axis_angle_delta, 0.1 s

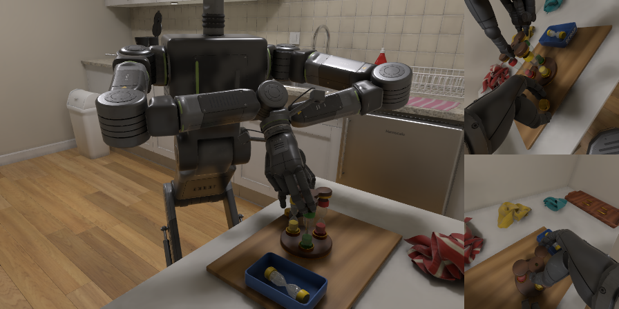R 483 71 136, 19 39 -90, 87 -49 -3, 60, tips 16 9 124, 24 85 125, 7 83 125, -10 43 56, -22 42 51. L 358 98 38, -1 0 -100, -99 -10 1, 37, tips 15 -20 125, 24 -72 125, 6 -73 125, -10 -41 66, -22 -40 60. Base. Camera 1035 -265 463, -89 28 -35, 30 95 0

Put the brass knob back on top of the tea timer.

right position: 0.0 0.0 -1.3; rotation: 0.61 0.69 0.39 0.3; gripper: 4.6; thumb: 0.0 1.9 -0.2; index: -0.1 -0.8 -0.1; middle: -0.1 -1.1 -0.2; ring: 0.0 0.0 0.0; little: 0.0 0.0 0.0
left position: 0.0 0.0 -0.5; rotation: -0.28 -0.64 0.72 0.5; gripper: 3.8; thumb: 0.0 0.0 0.0; index: 0.0 0.0 0.0; ring: 0.0 0.0 0.0; little: 0.0 0.0 0.0
base: 0.0 0.0 0.0
